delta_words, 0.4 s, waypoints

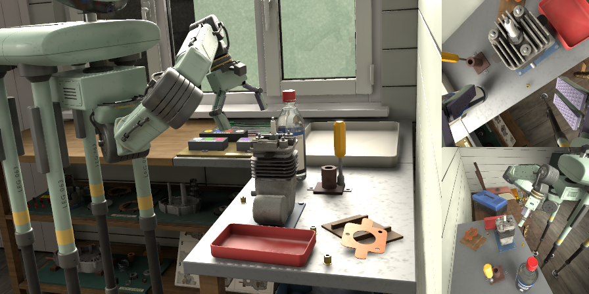R 41 296 1355, 34 94 -11, -80 22 -56, 120. Base. Camera 536, -2 26 97, 100 8 0

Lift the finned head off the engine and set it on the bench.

R right 37 up 1 near 63 tipnear 19 ccw 32 tipright 4 B500500500
